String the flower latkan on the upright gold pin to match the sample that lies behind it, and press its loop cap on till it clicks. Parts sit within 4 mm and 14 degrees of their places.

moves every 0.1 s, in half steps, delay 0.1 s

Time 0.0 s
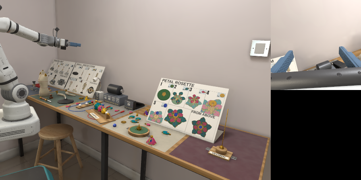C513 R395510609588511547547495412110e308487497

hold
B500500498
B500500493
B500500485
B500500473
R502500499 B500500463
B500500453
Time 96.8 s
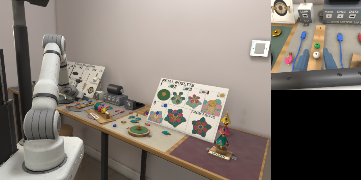C513 R411608595537554575590500456033e402508488

hold
R502510506
R505522512
R507532517
R506532516
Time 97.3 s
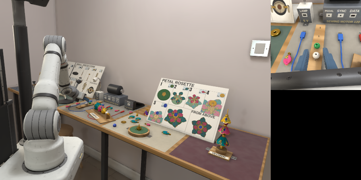C513 R411610596537554575590499456033e402510490

R504528510
R502520506
R501510502
R500504500
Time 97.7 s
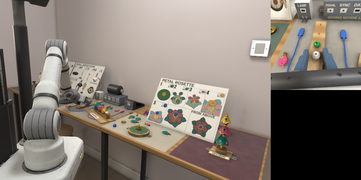C513 R412616598537554575590500456033e402514494

hold
R500500500500500500482
hold
hold
hold
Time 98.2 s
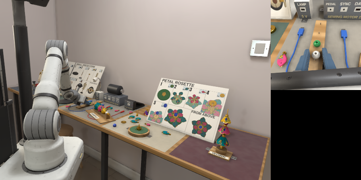C513 R412616599537554575590500456025e402515495

hold
hold
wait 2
R500480500
R503458497
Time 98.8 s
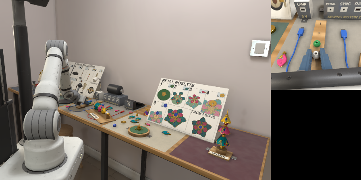C513 R412616599537554575590500456019e402515495

R514434488501502502500
R530424476500508500500
R552422462500514500500
R568430450500518500500
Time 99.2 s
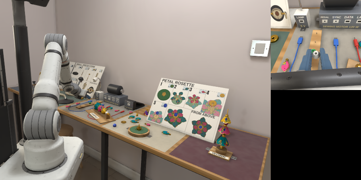C513 R416602595540554574588500453019e404507488

R579440441500520500500
R582446439500520500500
R585454436500520500500
R588460433500522500500
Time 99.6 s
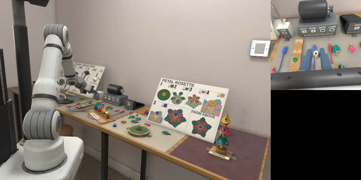C513 R433590583549554568581501441019e410497476

R589470432499522498500
R589476432499520498500
R591482431500520500500
R591482428500522500500
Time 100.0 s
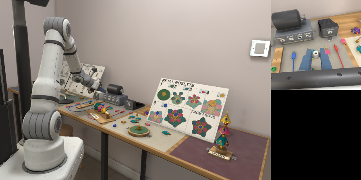C513 R452584569559554560572500430019e416491465

R591484428500522500500
R592484429500520500500
R592484429500520500500
R590484429499520498500
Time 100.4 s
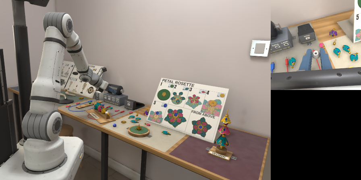C513 R471581554566554551561501421019e421487456

R590484429499520498500
R590484429500522500500
R590484429500522500500
R590484429500520500500
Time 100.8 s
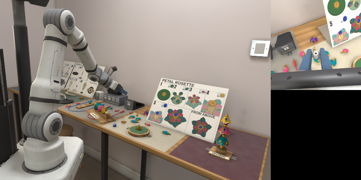C513 R490578539573554541548501412019e424485449

R591484428500520500500
R591482428499520498500
R590484429499520498500
R588484430500520500500
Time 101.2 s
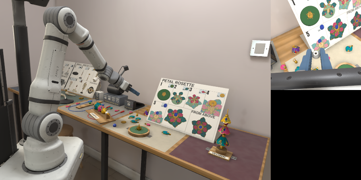C513 R509574524578554530536500407019e428484444

R588484428500522500500
R588482428500522500500
R590482429499520498500
R590484429499520498500
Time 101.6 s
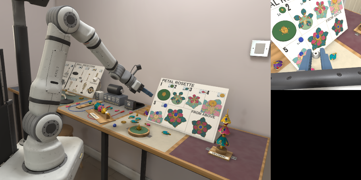C513 R527571509582555518521500402019e431484441

R588484428500520500500
R588484428500520500500
R588482428499520498500
R587484429499520498500
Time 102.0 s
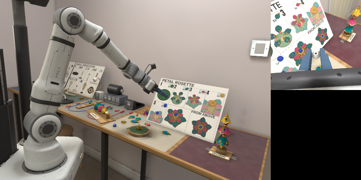C513 R546568494583555506507500400019e437485440

R587484429502520499500
R588482428502520499500
R588482428499520498500
R587484429499520498500
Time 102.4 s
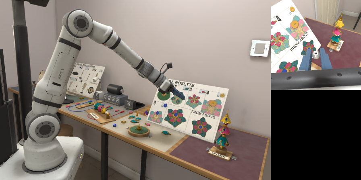C513 R564564479583555494493500400019e445487440

R585484427500520500500
R585484427500520500500
R584482429499520498500
R579484436499520498500
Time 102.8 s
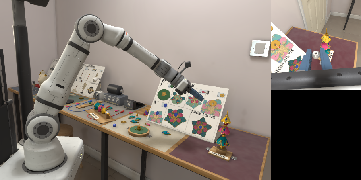C513 R582561464582555482478500402019e456491439

R561488449499514498500
R541492464499510498500
R520492483
hold
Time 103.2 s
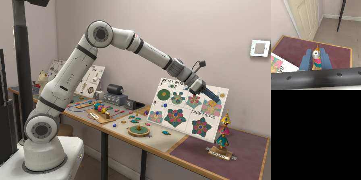C513 R594559454580554474469500405019e465495439

hold
hold
R500500500
R504500499
R522502491
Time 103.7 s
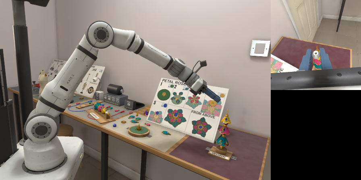C513 R594559454580554474469499405019e466496439

R539504484
R549508480
R544510483502500499500
R529510488
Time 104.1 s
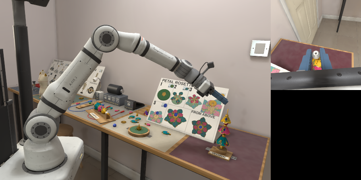C513 R602560451580555474469500405019e471499439

R516512494
R506514498
R502516499
R500516500
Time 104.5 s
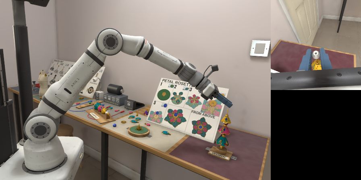C513 R606563450580554474469500405019e475502439

R498516501
R498518501
R498518501
R500518500
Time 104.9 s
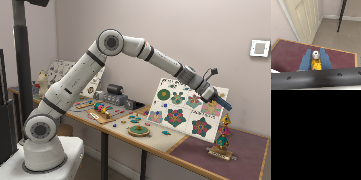C513 R605567450580554474469500405019e475502439

R500520500
R499520498
R499516498500500500515
R499508498
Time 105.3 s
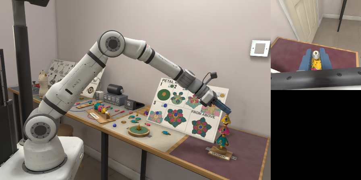C513 R605571450580554474469500405019e477503440

R500502500
hold
hold
hold
R481492506500500500493
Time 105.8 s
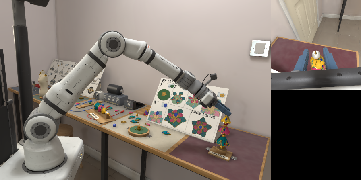C513 R605572450580554474469500405034e477504440

R462488515
R438486533501496502500
R425496550500492503500
R421510567500486503500
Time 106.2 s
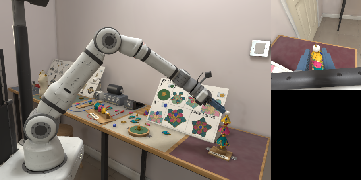C513 R598570453580554475470500405027e471500440

R424524580501482504500
R427532586502480506500
R427534586501478507500
R425534587500478506500
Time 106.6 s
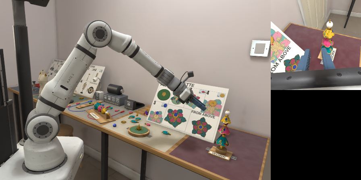C513 R582574469581556485481500402027e462495443

R427532586501480504500
R425532587501480504500
R424532586500478506500
R424532586500478506500
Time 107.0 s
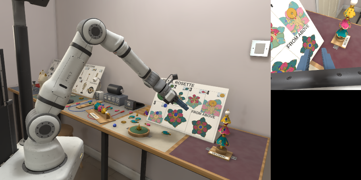C513 R567580487581559497496500400027e456493447

R425532585500478506500
R425534585500480506500
R427534586500480506500
R424534586500478506500
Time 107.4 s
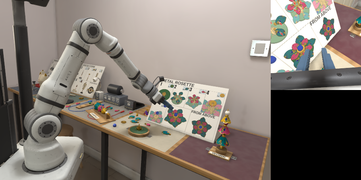C513 R551587505578562509512500401027e451492452

R424532586501478504500
R424530586501478504500
R425532585500478506500
R425532585498480504500
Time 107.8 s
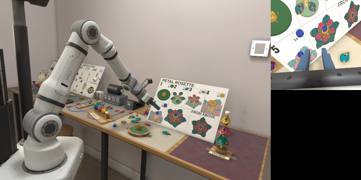C513 R535594523574564521527500404027e447494458

R425532585498480504500
R424532586498478504500
R424532583498478504500
R425530582498480504500
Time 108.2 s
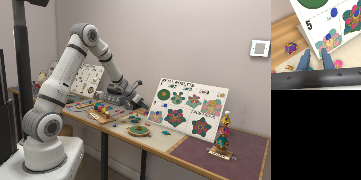C513 R519601540568567530541500409027e444496467

R431530576498482504500
R457532554498486504500
R485532532500492503500
R501522513
